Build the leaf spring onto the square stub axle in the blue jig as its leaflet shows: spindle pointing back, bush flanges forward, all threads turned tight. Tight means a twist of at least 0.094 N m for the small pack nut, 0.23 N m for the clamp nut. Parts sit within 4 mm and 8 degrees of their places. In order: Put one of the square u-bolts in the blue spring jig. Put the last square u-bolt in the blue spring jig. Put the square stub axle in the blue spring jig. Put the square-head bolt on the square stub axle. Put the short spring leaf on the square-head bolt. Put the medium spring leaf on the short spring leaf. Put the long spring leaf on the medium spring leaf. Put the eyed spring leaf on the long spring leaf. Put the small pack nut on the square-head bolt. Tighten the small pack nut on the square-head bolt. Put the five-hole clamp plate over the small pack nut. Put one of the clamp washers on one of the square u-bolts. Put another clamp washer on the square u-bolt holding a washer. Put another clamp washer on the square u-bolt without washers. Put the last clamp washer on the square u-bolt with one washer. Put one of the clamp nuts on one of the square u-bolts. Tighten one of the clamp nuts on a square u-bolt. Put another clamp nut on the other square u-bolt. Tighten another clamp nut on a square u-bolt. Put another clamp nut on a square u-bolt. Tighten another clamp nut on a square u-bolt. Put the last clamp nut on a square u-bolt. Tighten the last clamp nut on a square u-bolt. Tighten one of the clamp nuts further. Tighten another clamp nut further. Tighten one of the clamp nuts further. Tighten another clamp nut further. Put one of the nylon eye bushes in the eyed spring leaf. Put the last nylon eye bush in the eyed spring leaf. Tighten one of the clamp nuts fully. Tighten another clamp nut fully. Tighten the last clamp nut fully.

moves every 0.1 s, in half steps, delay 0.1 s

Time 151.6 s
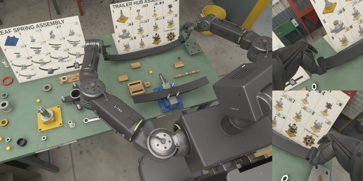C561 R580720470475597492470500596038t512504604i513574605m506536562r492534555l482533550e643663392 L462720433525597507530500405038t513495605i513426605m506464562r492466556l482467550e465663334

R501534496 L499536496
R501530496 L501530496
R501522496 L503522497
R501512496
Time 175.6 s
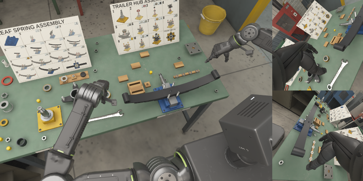C561 R606694401507600499400507495060t512490603i512589604m505536562r492534555l482533550e676648351 L472689347500600500486500401038t513495604i512426605m506463562r492466555l482467550e448657254

R484488512511468512500e481496515
R490492505508482509500e489496507
hold
R500498500
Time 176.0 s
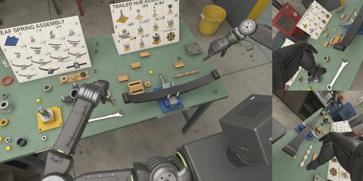C561 R603692404499600507404501472060t512490603i512589604m505536562r492534555l482533550e672646354 L472689347500600500486500401038t513495604i512426605m506463562r492466555l482467550e448657254

hold
hold
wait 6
R503520499t500507501i500496501
R503542499t500512498i500491501
